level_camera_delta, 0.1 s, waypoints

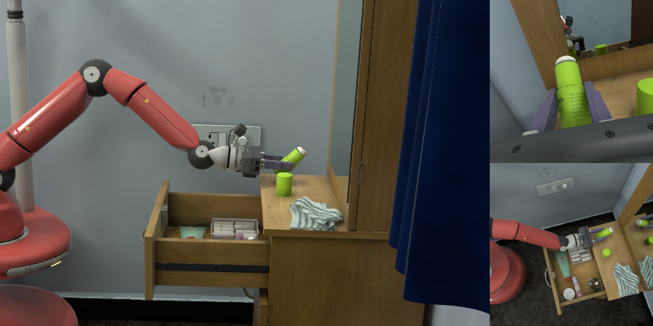R 129 542 1801, 100 7 0, 0 0 -100, 37. Camera 737, 1 29 96, 100 -3 0

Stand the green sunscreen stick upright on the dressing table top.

R495502500500500488498
